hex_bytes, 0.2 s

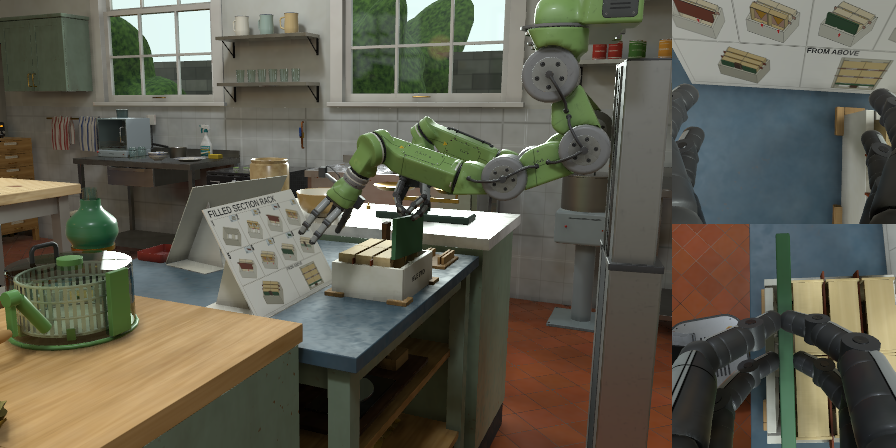R 195 297 1756, -25 82 -51, -89 0 45, 0, tips 18 -8 146, 18 5 146, -18 13 147, -18 -11 147. L -37 316 1612, -52 82 23, 41 0 91, 126, tips 18 71 147, 18 -71 146, -18 -74 146, -18 74 147. Base. Camera 520, 0 18 98, 100 0 0

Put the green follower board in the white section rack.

7C9812835800800800FFF800800800800800800800800800800800800800800800800800800013800800800800800800800800800800800800800800800
